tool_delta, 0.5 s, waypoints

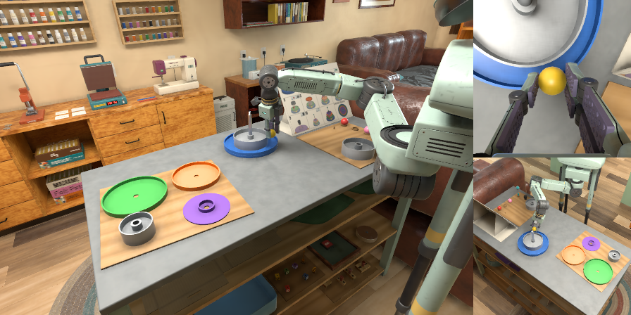R 121 439 1002, 8 96 27, 62 -26 74, 33. Base. Camera 521, -3 48 87, 100 6 0

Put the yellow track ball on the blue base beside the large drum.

R495491536500500501468 B500500500
